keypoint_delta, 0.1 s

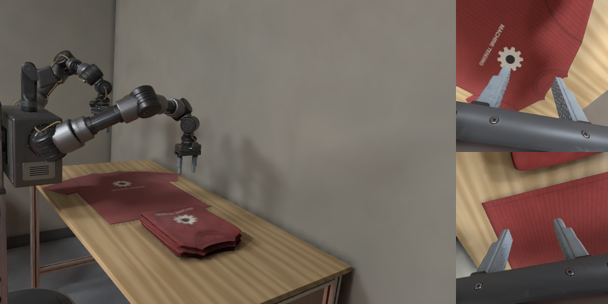R -141 476 1699, 0 100 0, -79 0 -61, 60. L -598 372 1938, 0 100 0, -87 0 49, 60. Base. Camera 665, 2 22 98, 100 -10 0

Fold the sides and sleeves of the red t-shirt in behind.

R502511502 L509512539497501490506500511 B500500500
